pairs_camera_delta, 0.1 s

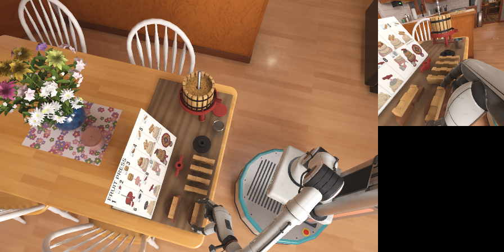R 40 398 1202, -68 10 73, 27 -89 37, 60, tips 21 11 177, 22 122 178, 9 62 98, -14 57 88, -30 57 79. Base. Camera 2086, 0 -40 -92

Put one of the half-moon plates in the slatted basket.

position x=+1 y=-21 z=-22 rotation rx=+0.0 ry=+0.0 rz=+0.1 grip=-15 thumb thumb_x=+1 thumb_y=+20 thumb_z=-1 index index_x=+1 index_y=-19 index_z=-1 middle middle_x=+0 middle_y=+0 middle_z=-4 ring ring_x=+0 ring_y=+1 ring_z=-4 little little_x=+0 little_y=+1 little_z=-3 | base forward=+0 left=+0 turn_left=+0.0
